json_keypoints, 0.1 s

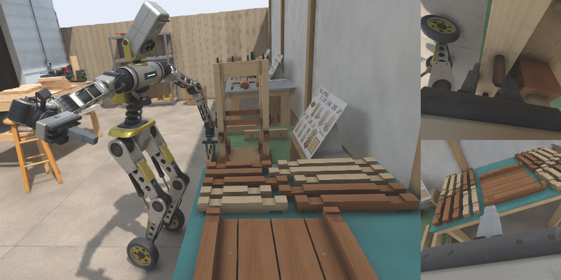R 386 -739 634, 92 12 -37, 13 -99 2, 0. L 229 432 76, 8 -33 -94, 97 26 0, 38. Base. Camera 931 -1254 855, -36 87 -35, 93 35 -8
{"right": {"points": [275.3, -753.2, 678.1, 384.6, -729.4, 633.5, 387.3, -749.2, 633.8]}, "left": {"points": [219.0, 471.7, 189.1, 257.0, 439.2, 76.2, 201.1, 424.4, 76.5]}, "base": [0.0, 0.0, 0.000]}

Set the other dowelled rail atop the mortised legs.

{"right": {"points": [275.1, -753.7, 678.0, 384.4, -729.9, 633.4, 387.0, -749.7, 633.7]}, "left": {"points": [219.1, 471.9, 220.1, 239.4, 434.6, 107.3, 218.8, 429.1, 107.4]}}
